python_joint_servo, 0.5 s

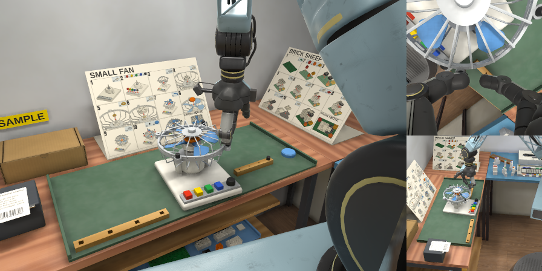R joints -8 37 -20 113 21 29 8, 679 -95 147, 7 -4 -100, 83 -55 9, 14, tips 0 -19 158, 30 124 157, 0 18 160, -30 123 159. Torso joints 570. Camera -49 235 566, 84 -29 -46, -32 -95 1
arm.servo_j([-0.141, 0.648, -0.351, 1.967, 0.368, 0.505, 0.136])
arm.gripper.move(0.014)
arm.move_thumb(0.000, -0.019, 0.158)
arm.move_index(0.030, 0.124, 0.157)
arm.move_middle(0.000, 0.018, 0.160)
arm.move_ring(-0.030, 0.123, 0.159)
torso.move(0.570)

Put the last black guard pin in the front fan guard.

arm.servo_j([-0.085, 0.630, -0.382, 1.925, 0.362, 0.561, 0.068])
arm.gripper.move(0.021)
arm.move_thumb(0.000, -0.024, 0.160)
arm.move_index(0.030, 0.124, 0.158)
arm.move_middle(0.000, 0.020, 0.161)
arm.move_ring(-0.030, 0.125, 0.157)
